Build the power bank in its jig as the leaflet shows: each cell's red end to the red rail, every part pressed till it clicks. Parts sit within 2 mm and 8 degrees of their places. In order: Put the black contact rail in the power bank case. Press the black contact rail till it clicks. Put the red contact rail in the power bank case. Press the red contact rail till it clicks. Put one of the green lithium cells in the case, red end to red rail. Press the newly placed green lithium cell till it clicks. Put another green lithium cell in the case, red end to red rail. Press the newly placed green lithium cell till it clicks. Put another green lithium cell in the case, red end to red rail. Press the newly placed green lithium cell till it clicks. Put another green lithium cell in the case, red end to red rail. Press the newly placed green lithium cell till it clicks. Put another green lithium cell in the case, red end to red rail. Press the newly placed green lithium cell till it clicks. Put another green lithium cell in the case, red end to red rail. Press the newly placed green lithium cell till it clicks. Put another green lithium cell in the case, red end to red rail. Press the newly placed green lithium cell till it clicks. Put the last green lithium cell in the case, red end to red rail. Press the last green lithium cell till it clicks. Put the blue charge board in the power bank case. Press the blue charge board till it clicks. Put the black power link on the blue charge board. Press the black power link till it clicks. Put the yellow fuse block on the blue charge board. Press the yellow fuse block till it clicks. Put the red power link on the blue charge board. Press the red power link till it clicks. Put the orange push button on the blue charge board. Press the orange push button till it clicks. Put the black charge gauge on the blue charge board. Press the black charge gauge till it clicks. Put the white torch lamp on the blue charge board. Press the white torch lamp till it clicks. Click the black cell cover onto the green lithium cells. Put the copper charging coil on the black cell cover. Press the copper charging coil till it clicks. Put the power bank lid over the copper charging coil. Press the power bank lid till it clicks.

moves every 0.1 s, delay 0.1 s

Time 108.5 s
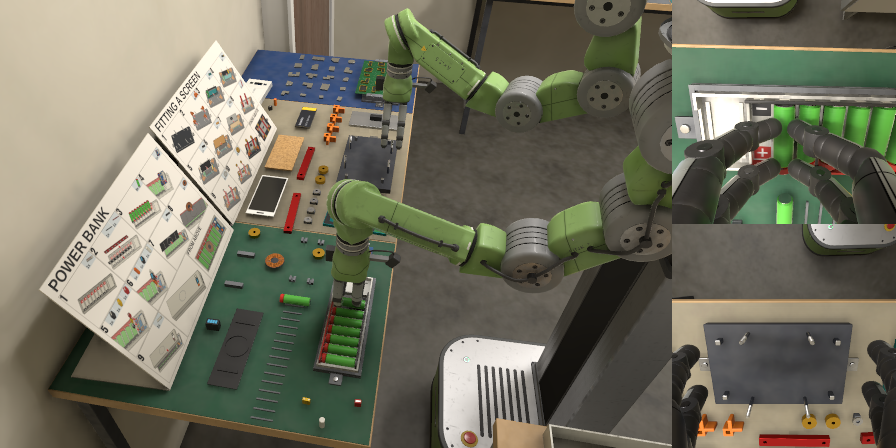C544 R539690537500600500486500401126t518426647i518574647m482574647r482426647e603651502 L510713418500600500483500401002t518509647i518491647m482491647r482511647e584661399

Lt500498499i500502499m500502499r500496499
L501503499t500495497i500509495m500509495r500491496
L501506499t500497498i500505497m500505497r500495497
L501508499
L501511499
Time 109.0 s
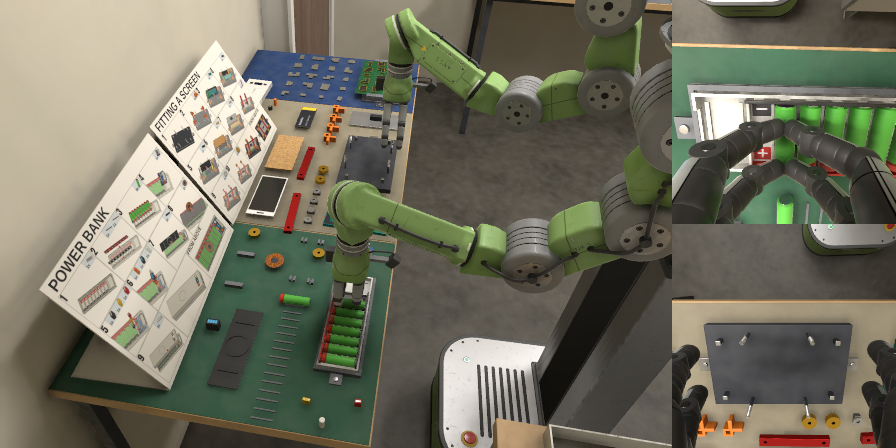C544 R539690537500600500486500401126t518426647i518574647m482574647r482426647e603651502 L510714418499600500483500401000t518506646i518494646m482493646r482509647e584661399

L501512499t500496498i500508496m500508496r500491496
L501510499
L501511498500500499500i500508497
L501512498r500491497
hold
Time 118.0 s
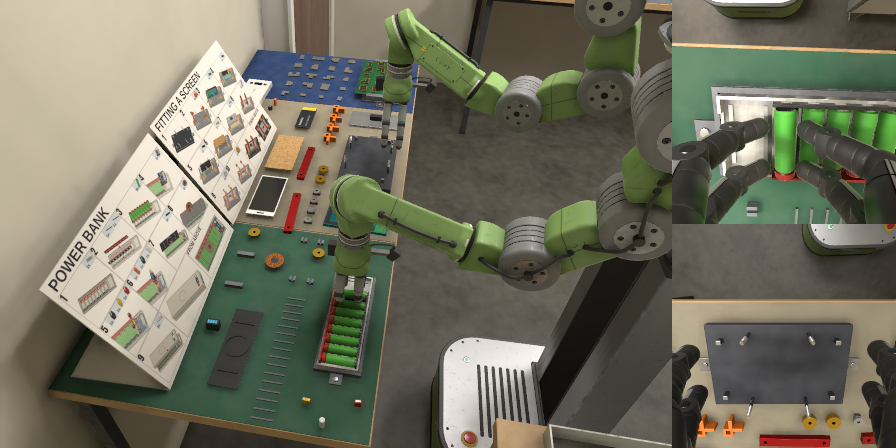C544 R539690537500600500486500401126t518426647i518574647m482574647r482426647e603651502 L511715424500600500484500401021t518517646i518480647m482482646r482518646e584662401

Lt500501500r500499500
Lt500497500
L501499500m500499501r500497500
Lt500494500i500506500m500503501r500494500
Lt500494500r500494500
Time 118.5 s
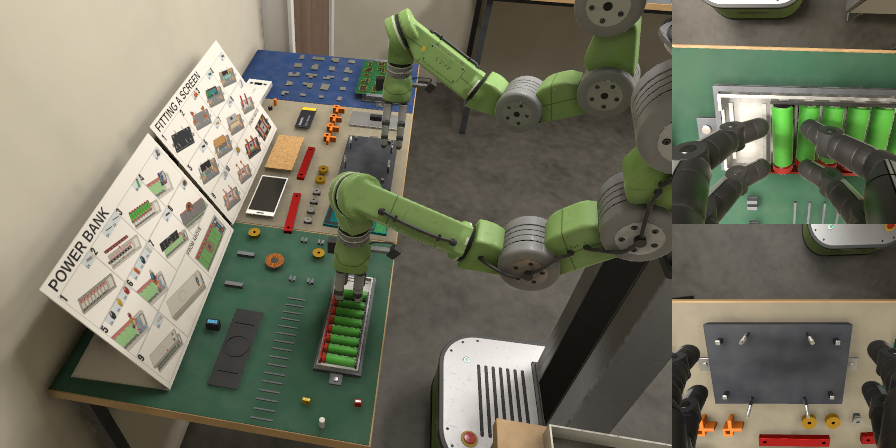C544 R539690537500600500486500401126t518426647i518574647m482574647r482426647e603651502 L511713423500600500483500401023t518519647i518480647m482481646r482520647e584661401

Lt500494500i500506500m500505500r500494500
Lt500494500i500506500m500506500r500494500
Lt500494500i500506500m500506500r500494500
Lt500494500i500506500m500506500r500494500
Lt500494500i500506500m500506500r500494500
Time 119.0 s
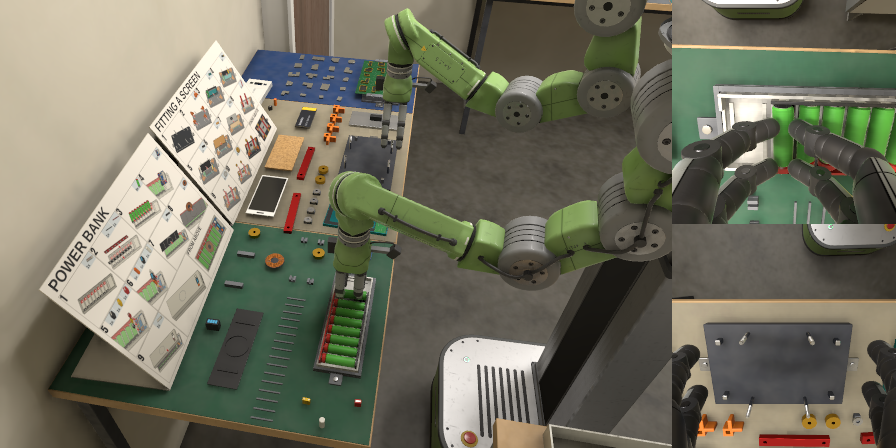C544 R539690537500600500486500401126t518426647i518574647m482574647r482426647e603651502 L511713424500600500483500401006t518511647i518489647m482488647r482512647e584661401

Li500506500m500506500r500494500
L501501499t500496498i500505498m500505498r500494498
L501504499t500494496i500509495m500508495r500491495
L501508499t500497498i500505497m500504497r500495497
L501510500
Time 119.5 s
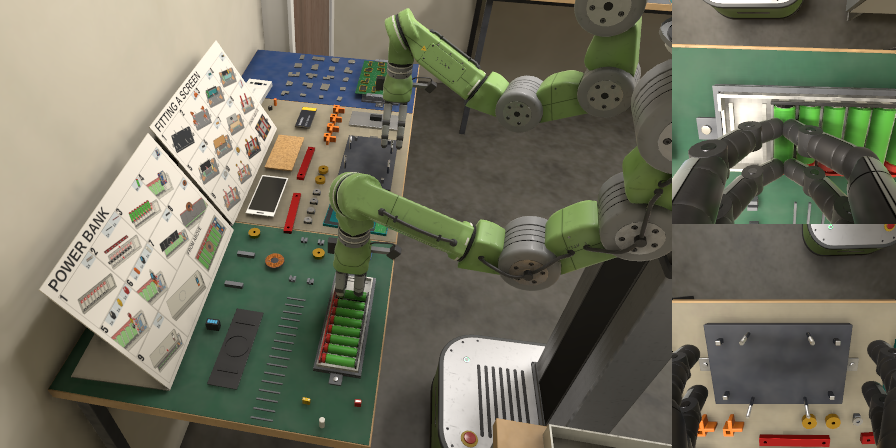C544 R539690537500600500486500401126t518426647i518574647m482574647r482426647e603651502 L511713424500600500484500401000t518505646i518493647m482494646r482507647e584661401

L501511499t500495498i500509496m500507497r500491496
L501510499
L501511499
L501511499
L501512499
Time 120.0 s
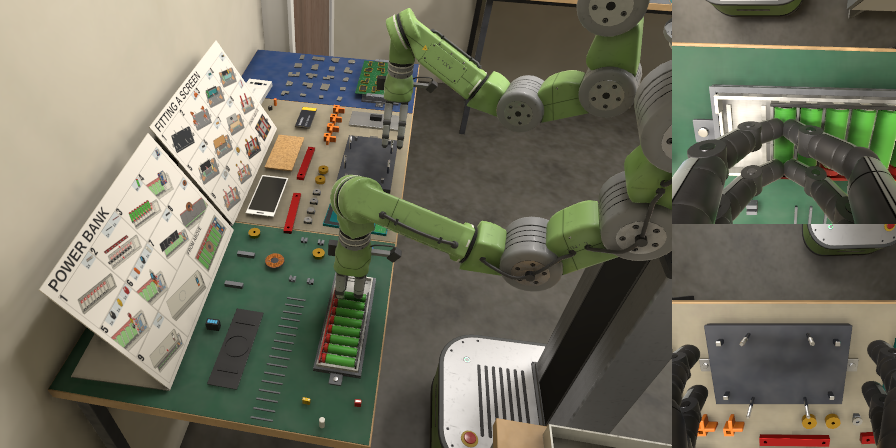C544 R539690537500600500486500401126t518426647i518574647m482574647r482426647e603651502 L511715424499600500484500401000t518505646i518493646m482494645r482507646e584662401

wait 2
L501504499
L501497499t500495498m500506498r500491497
L501490502t500500499i500504498m500502499r500496498
L503484508t500507500i500495500m500494501r500505500
L507484524t500512500i500489500m500489501r500511500
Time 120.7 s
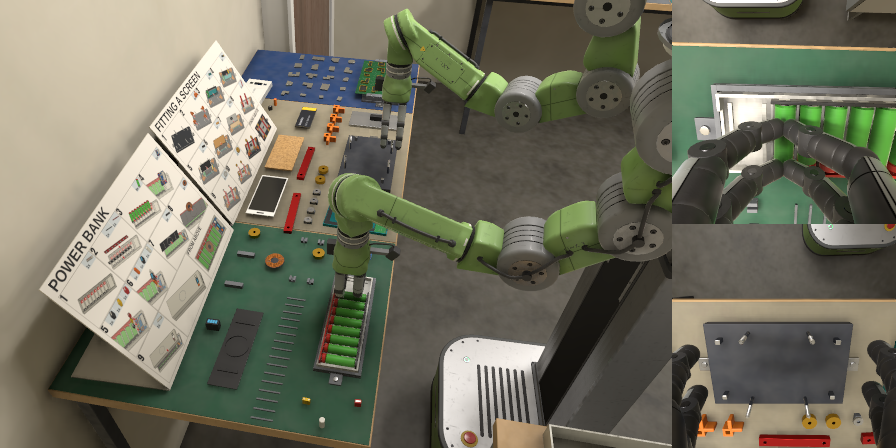C544 R538690537500600500486500401126t518426647i518574647m482574647r482426647e603651502 L510714424500600500483500401000t518506646i518493646m482494646r482506646e583661401

L508487539500501500500m500489501r500511501
L508492548500502500500
L508496552m500497500
L508498551
L508497547501501500500
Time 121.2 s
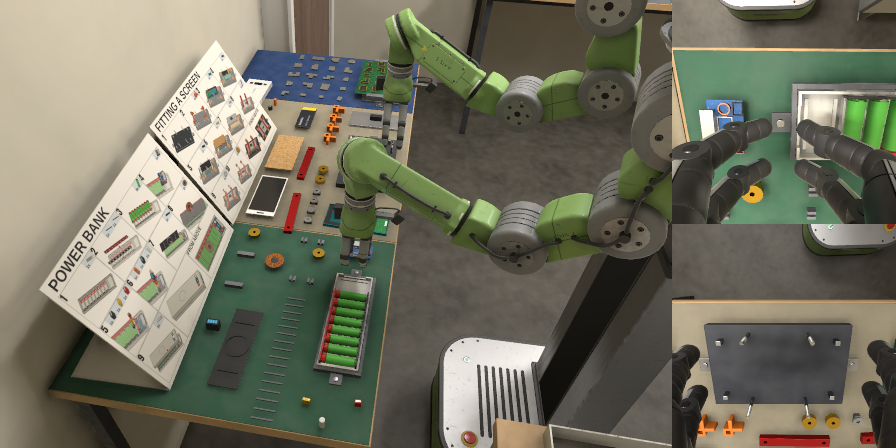C544 R539690537500600500486500401126t518426647i518574647m482574647r482426647e603651502 L514708442500600499482499402019t518517646i518483646m482482647r482517647e581659409

L507497535
L505498523
L503499511
hold
hold
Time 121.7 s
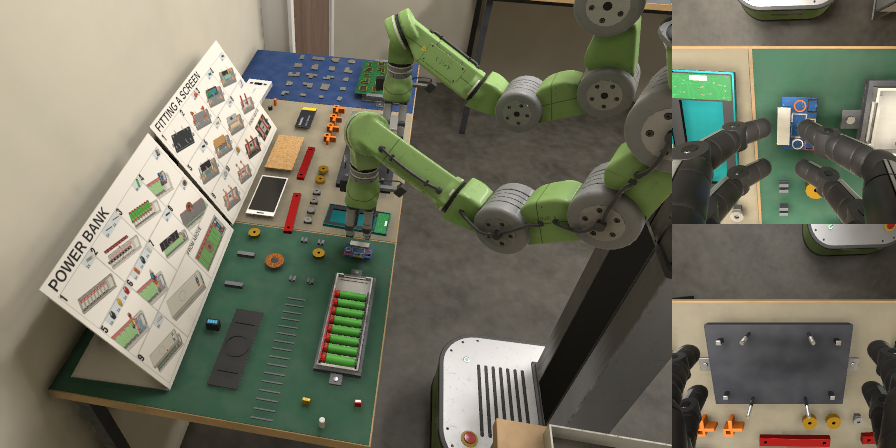C544 R539690537500600500486500401126t518426647i518574647m482574647r482426647e603651502 L516707462500600499481499402019t518517646i518482646m482482646r482518647e578656417

hold
hold
hold
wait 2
Lt500503501i500497501m500497501r500503501
Lt500517505i500484504m500484504r500517504
